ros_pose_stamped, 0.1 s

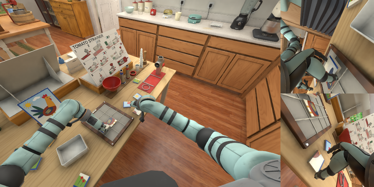R 536 -111 37, 25 -25 -93, 72 70 0, 47, tips 12 -1 105, 12 80 105, 5 36 62. L 447 107 47, 25 -27 -93, 72 70 -1, 31, tips 13 -10 105, 13 -69 106, 5 -38 53. Base. Camera 104 -19 645, 67 -17 -72, -23 -97 1
right_pose: {position: {x: 0.5360, y: -0.1105, z: 0.0374}, orientation: {x: 0.382, y: 0.906, z: -0.069, w: 0.167}}
right_gripper: {position: 0.0465}
right_thumb: {thumb_x: 0.0122, thumb_y: -0.0012, thumb_z: 0.1047}
right_index: {index_x: 0.0124, index_y: 0.0795, index_z: 0.1054}
right_middle: {middle_x: 0.0052, middle_y: 0.0363, middle_z: 0.0621}
left_pose: {position: {x: 0.4471, y: 0.1072, z: 0.0467}, orientation: {x: 0.383, y: 0.905, z: -0.076, w: 0.169}}
left_gripper: {position: 0.0314}
left_thumb: {thumb_x: 0.0128, thumb_y: -0.0096, thumb_z: 0.1045}
left_index: {index_x: 0.0130, index_y: -0.0693, index_z: 0.1056}
left_middle: {middle_x: 0.0051, middle_y: -0.0379, middle_z: 0.0531}
base: {forward: 0.0000, left: 0.0000, turn_left: 0.000}

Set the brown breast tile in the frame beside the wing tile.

right_pose: {position: {x: 0.5358, y: -0.1111, z: 0.0359}, orientation: {x: 0.382, y: 0.906, z: -0.070, w: 0.167}}
right_thumb: {thumb_x: 0.0122, thumb_y: -0.0014, thumb_z: 0.1047}
right_index: {index_x: 0.0124, index_y: 0.0797, index_z: 0.1054}
right_middle: {middle_x: 0.0052, middle_y: 0.0366, middle_z: 0.0618}
left_pose: {position: {x: 0.4469, y: 0.1066, z: 0.0462}, orientation: {x: 0.383, y: 0.905, z: -0.076, w: 0.169}}
left_gripper: {position: 0.0159}
left_thumb: {thumb_x: 0.0135, thumb_y: -0.0206, thumb_z: 0.1035}
left_index: {index_x: 0.0137, index_y: -0.0582, index_z: 0.1046}
left_middle: {middle_x: 0.0051, middle_y: -0.0379, middle_z: 0.0530}
base: {forward: 0.0000, left: 0.0001, turn_left: 0.000}
